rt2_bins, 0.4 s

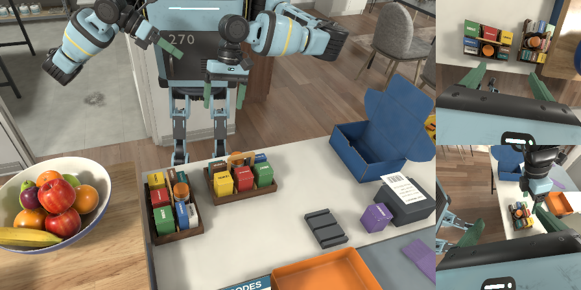R 351 -43 394, 8 81 -58, 91 18 38, 110. L 460 94 288, 31 -11 -94, 24 -95 19, 90. Base. Camera 1174 62 786, -73 2 -68, 1 100 1

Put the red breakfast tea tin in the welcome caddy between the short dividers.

1 128 128 128 128 128 128 0 128 128 128 128 128 128 45 128 128 128
